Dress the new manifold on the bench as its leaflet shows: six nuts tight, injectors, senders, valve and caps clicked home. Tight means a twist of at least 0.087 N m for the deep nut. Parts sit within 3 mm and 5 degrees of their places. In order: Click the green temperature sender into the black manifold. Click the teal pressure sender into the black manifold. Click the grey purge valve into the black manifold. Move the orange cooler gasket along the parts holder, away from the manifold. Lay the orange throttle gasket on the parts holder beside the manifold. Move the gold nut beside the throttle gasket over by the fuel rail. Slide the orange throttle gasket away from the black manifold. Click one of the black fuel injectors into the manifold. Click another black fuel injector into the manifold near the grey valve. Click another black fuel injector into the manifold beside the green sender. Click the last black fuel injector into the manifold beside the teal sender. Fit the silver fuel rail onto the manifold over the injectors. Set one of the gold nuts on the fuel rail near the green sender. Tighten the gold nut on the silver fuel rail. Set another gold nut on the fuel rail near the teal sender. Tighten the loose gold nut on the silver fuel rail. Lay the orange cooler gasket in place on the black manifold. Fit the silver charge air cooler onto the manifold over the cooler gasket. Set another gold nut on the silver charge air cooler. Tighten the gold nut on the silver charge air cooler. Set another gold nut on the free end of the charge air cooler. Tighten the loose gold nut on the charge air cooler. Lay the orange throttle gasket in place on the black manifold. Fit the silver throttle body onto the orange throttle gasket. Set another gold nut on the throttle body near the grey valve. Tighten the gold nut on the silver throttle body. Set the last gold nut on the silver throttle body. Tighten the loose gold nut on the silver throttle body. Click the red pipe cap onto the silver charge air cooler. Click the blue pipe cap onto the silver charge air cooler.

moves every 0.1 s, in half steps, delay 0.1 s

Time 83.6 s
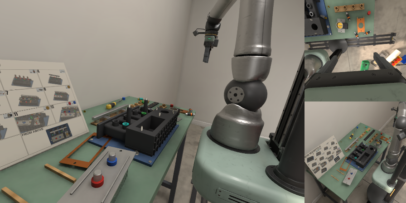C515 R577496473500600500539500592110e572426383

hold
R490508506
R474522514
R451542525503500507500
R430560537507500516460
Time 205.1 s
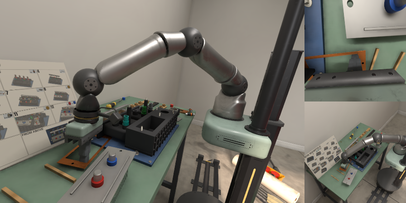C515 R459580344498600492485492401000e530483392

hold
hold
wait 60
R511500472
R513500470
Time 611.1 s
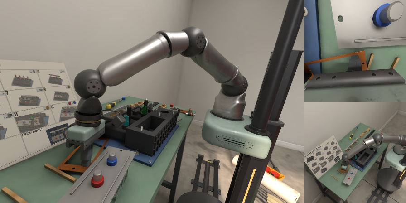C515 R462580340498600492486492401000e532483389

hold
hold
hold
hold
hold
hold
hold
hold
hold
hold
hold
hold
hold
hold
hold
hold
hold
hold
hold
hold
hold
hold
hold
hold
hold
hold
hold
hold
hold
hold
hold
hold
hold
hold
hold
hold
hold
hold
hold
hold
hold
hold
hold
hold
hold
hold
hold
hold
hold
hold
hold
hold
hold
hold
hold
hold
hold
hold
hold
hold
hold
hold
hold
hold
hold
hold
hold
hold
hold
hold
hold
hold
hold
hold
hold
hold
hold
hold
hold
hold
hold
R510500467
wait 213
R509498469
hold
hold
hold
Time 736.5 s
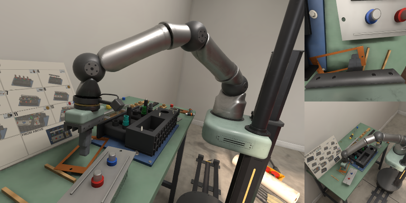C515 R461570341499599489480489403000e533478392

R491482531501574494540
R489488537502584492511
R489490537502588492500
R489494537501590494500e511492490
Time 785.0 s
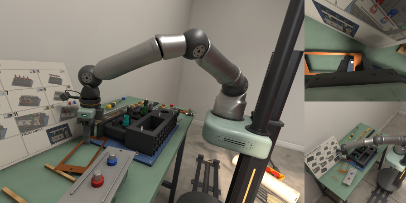C515 R450580376498600500493500600038e533485386

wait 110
R475498494
hold
hold
hold
hold
hold
hold
hold
hold
hold
hold
hold
hold
hold
hold
hold
hold
hold
hold
hold
hold
hold
hold
hold
hold
hold
hold
hold
hold
hold
hold
hold
hold
hold
hold
hold
hold
hold
hold
hold
hold
hold
hold
hold
hold
hold
hold
hold
hold
hold
hold
hold
hold
hold
hold
hold
hold
hold
hold
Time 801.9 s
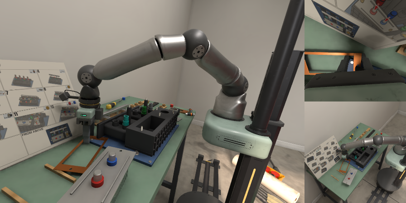C515 R450580376498600500492499600038e533486386

hold
hold
hold
hold
hold
hold
hold
hold
hold
hold
hold
hold
hold
hold
hold
hold
hold
hold
hold
hold
hold
hold
hold
hold
hold
hold
hold
hold
hold
hold
hold
hold
hold
hold
hold
hold
hold
hold
hold
hold
hold
hold
hold
hold
hold
hold
hold
hold
hold
hold
hold
hold
hold
R475498494
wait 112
R475498492
hold
hold
hold
hold
hold
hold
hold
hold
hold
hold
hold
hold
hold
hold
hold
hold
hold
hold
hold
hold
hold
hold
hold
hold
hold
hold
hold
hold
hold
hold
hold
hold
hold
hold
hold
hold
hold
hold
hold
hold
hold
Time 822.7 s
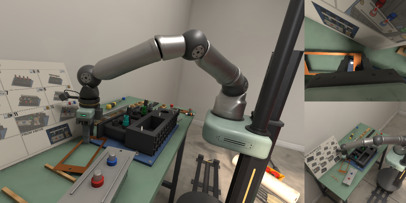C515 R449580376498600501492499600037e532486386

hold
hold
hold
hold
hold
hold
hold
hold
hold
hold
hold
hold
hold
hold
hold
hold
hold
hold
hold
hold
hold
hold
hold
hold
hold
hold
hold
hold
hold
hold
hold
hold
hold
hold
hold
hold
hold
hold
hold
hold
hold
hold
hold
hold
hold
hold
hold
hold
hold
hold
hold
hold
hold
hold
hold
hold
hold
hold
hold
hold
hold
hold
hold
hold
hold
hold
hold
hold
hold
hold
hold
R475498492
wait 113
R475498492
hold
hold
hold
hold
hold
hold
hold
hold
hold
hold
hold
hold
hold
hold
hold
hold
hold
hold
hold
hold
hold
hold
hold
hold
hold
hold
hold
hold
hold
hold
hold
hold
hold
hold
hold
hold
hold
hold
hold
hold
hold
hold
hold
hold
hold
hold
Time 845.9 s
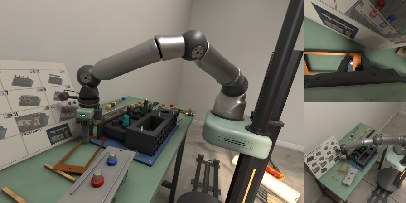C515 R449580376498600501492499600037e532487386

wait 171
R478498491
hold
hold
hold
hold
hold
hold
hold
hold
hold
hold
hold
hold
hold
hold
hold
hold
hold
hold
hold
hold
hold
hold
hold
hold
hold
hold
hold
hold
hold
hold
hold
hold
hold
hold
hold
hold
hold
R478498491
hold
hold
hold
hold
hold
hold
hold
hold
hold
hold
hold
hold
hold
hold
hold
hold
hold
hold
hold
hold
hold
hold
hold
hold
hold
hold
hold
hold
hold
hold
hold
hold
hold
hold
hold
hold
hold
hold
hold
hold
hold
hold
hold
hold
hold
hold
hold
hold
hold
hold
hold
R478498491
hold
hold
hold
hold
hold
hold
hold
hold
hold
hold
hold
hold
hold
hold
hold
hold
hold
hold
hold
hold
hold
hold
hold
hold
hold
hold
hold
hold
R476498490
hold
hold
hold
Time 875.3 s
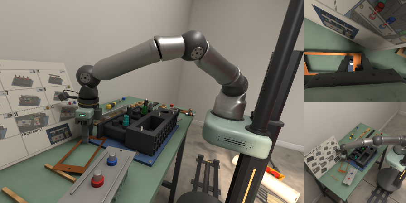C515 R448580376498600501492499600036e532487387

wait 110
R476498490496498507500
hold
hold
hold
hold
hold
hold
hold
hold
hold
hold
hold
hold
hold
hold
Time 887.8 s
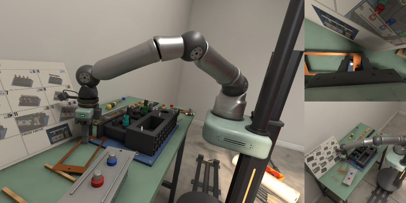C515 R448580376499600500492499600036e531487387

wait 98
R476498490498498510500
hold
hold
hold
hold
hold
hold
hold
hold
hold
hold
hold
hold
hold
hold
hold
hold
hold
hold
hold
hold
hold
hold
hold
hold
hold
hold
hold
hold
hold
hold
hold
hold
hold
hold
hold
hold
hold
hold
hold
hold
hold
hold
hold
hold
hold
hold
hold
hold
hold
hold
hold
hold
hold
hold
hold
hold
hold
hold
hold
hold
hold
hold
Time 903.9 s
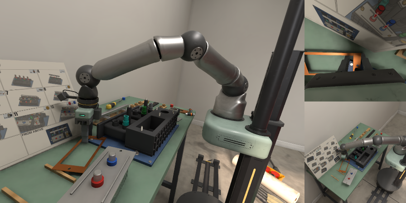C515 R448580376498600501491499600035e532487387

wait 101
R478496491
hold
hold
hold
hold
hold
hold
hold
hold
hold
hold
hold
hold
hold
hold
hold
hold
hold
hold
hold
hold
hold
hold
hold
hold
hold
hold
hold
hold
hold
hold
hold
hold
hold
hold
hold
hold
hold
hold
hold
hold
hold
hold
hold
hold
hold
hold
hold
hold
hold
hold
hold
hold
hold
hold
hold
hold
hold
hold
hold
R478496491496498507500
hold
hold
hold
hold
hold
hold
hold
hold
hold
hold
hold
hold
hold
hold
hold
hold
hold
hold
hold
hold
hold
hold
hold
hold
hold
hold
hold
hold
hold
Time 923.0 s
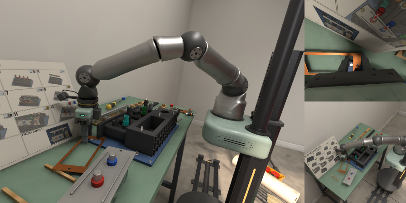C515 R448580376498600500490500600035e531487387

hold
hold
hold
hold
hold
hold
hold
hold
R478496491
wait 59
R478496491
hold
hold
hold
hold
hold
hold
hold
hold
hold
hold
hold
hold
hold
R478496491498498508500
R476496490
hold
hold
hold
hold
hold
hold
hold
hold
hold
hold
hold
hold
hold
hold
hold
hold
hold
hold
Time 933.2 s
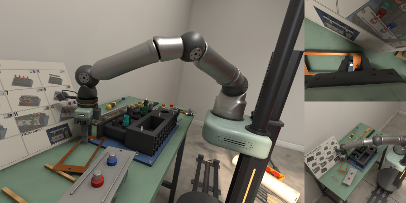C515 R448580376498600501490499599034e531488387

hold
hold
hold
hold
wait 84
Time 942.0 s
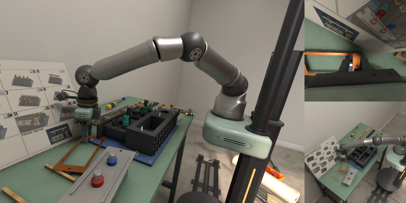C515 R447580377498600501489499599032e531488387

hold
hold
hold
hold
hold
R476496488
hold
hold
R476496488
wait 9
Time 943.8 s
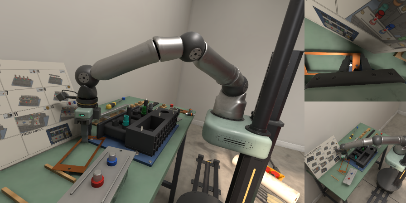C515 R447580377498600501489499599030e531488387

hold
R475496482496498509500
hold
hold
hold
R475496482
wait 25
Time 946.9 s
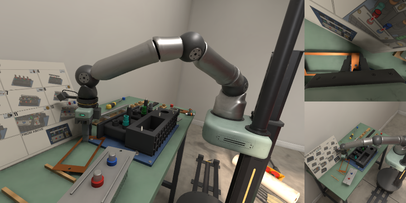C515 R447580377499600502489498599024e531488387

hold
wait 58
R472496487496502509500
R470496489496504509500
R469496491
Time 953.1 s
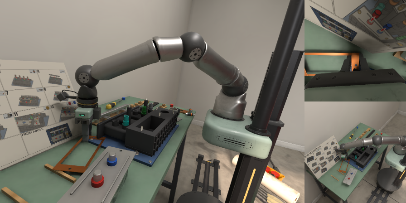C515 R447580377499600502490498599024e531488387

hold
hold
hold
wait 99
R471496491497502505500
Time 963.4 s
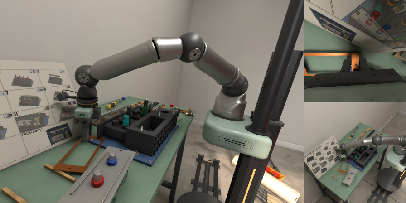C515 R447580377499600501491499600024e530488388

R471494491497504503500
R471494491497504505500
hold
hold
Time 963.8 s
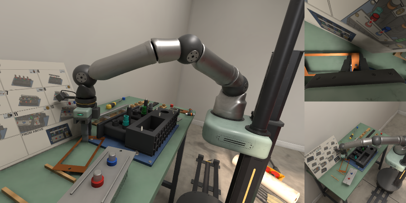C515 R447580377502600501492499600023e529490389

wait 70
R471494491
hold
hold
hold
hold
hold
hold
hold
hold
hold
R469494491
hold
hold
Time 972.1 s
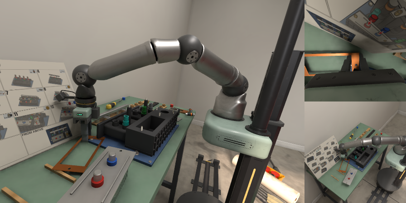C515 R447580378502600501493499600023e529490389

hold
hold
hold
hold
hold
hold
hold
hold
hold
hold
R470494489
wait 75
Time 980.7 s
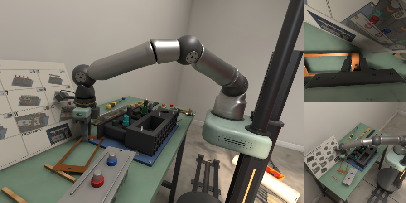C515 R447580377503600501492499600023e529490389

hold
hold
hold
hold
hold
hold
hold
hold
hold
hold
hold
hold
hold
hold
R470494489
R470494489496498509500
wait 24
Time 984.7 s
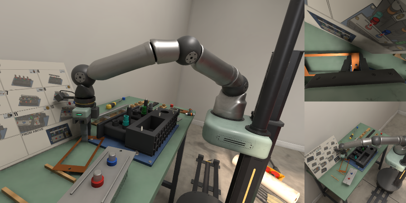C515 R447580377503600501492499600023e529491389

hold
hold
R470494489497500512500
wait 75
R470494489
R470494489495498511500
hold
hold
hold
hold
hold
hold
hold
hold
hold
hold
hold
hold
hold
hold
hold
hold
hold
hold
hold
hold
hold
hold
hold
hold
hold
hold
R470494489
hold
hold
hold
hold
hold
hold
hold
hold
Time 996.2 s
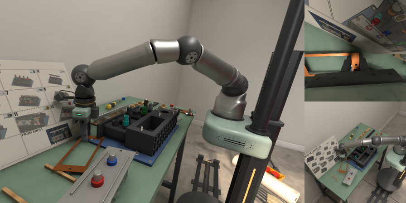C515 R447580377503600501491499600023e529491389

hold
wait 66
R470494489498498510500
hold
hold
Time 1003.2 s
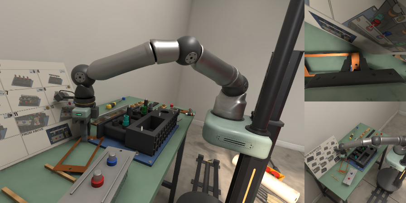C515 R447580377503600501491499600023e528491389

hold
hold
hold
hold
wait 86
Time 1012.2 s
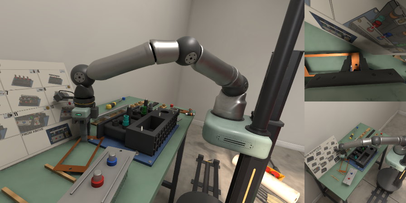C515 R446580377503600501490499600023e528491389

hold
hold
hold
hold
hold
hold
hold
hold
hold
hold
R470494489495498511500
hold
hold
hold
hold
hold
hold
hold
hold
hold
hold
hold
hold
hold
hold
hold
hold
hold
hold
hold
hold
hold
hold
R470494489
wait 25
R470494489498498510500
hold
hold
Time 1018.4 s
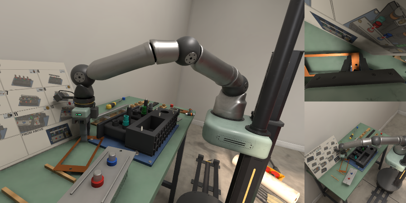C515 R446580377503600501490499599023e528492389

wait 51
R470494489495498511500
R468494488495496511500
hold
hold
